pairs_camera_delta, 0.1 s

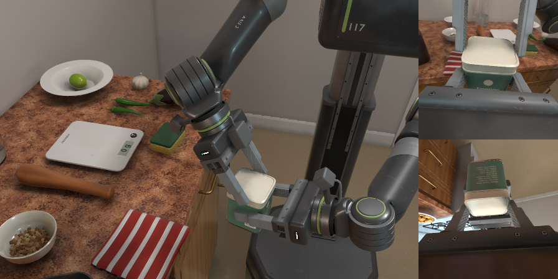R 73 76 701, 50 81 31, 47 -56 69, 71. L 75 113 729, -86 -9 51, 47 -56 69, 68. Camera 705, 1 -78 -63

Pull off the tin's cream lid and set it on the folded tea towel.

R: position x=+0 y=-3 z=-3 rotation rx=-0.1 ry=+0.1 rz=+0.2 grip=-15 | L: position x=+0 y=+0 z=+0 rotation rx=-0.1 ry=-0.1 rz=+0.1 grip=-12
